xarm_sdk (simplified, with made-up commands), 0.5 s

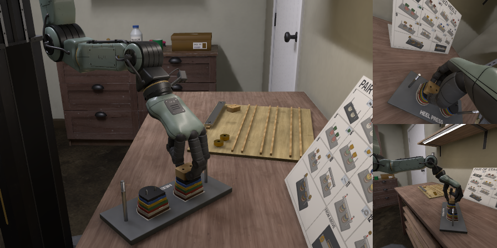R 530 -233 79, 0 0 -100, 80 -59 0, 29, tips 20 32 148, 31 79 150, 9 81 150, -13 52 67. Base. Camera 737 -925 452, -27 90 -35, 96 28 -2
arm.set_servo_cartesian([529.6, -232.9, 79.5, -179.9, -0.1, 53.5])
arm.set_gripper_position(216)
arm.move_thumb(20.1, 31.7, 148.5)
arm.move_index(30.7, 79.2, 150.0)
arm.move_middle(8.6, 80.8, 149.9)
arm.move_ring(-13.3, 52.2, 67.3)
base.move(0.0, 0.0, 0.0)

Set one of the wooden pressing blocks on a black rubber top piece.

arm.set_servo_cartesian([529.5, -232.9, 78.5, -180.0, -0.1, 53.5])
arm.set_gripper_position(232)
arm.move_thumb(20.1, 30.5, 148.5)
arm.move_index(30.7, 80.3, 150.0)
arm.move_middle(8.6, 81.9, 149.9)
